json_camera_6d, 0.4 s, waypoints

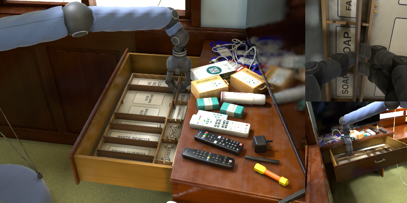R 120 -61 1840, 2 79 61, -98 -11 18, 0, tips 0 -10 176, 15 9 178, -15 10 178. Base. Camera 1823, -7 -79 -61
{"arm": {"position": [0.120, -0.061, 1.840], "rotation": [-0.210, 0.599, -0.773, -0.978, -0.109, 0.180], "gripper": 0.000, "thumb": [0.000, -0.010, 0.176], "index": [0.015, 0.009, 0.178], "middle": [-0.015, 0.010, 0.178]}, "base": [0.000, 0.000, 0.000]}

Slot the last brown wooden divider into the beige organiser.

{"arm": {"position": [0.115, -0.084, 1.822], "rotation": [-0.273, 0.598, -0.754, -0.962, -0.158, 0.222], "gripper": 0.000, "thumb": [0.000, 0.028, 0.151], "index": [0.015, -0.021, 0.160], "middle": [-0.015, -0.019, 0.161]}, "base": [0.000, 0.000, 0.000]}
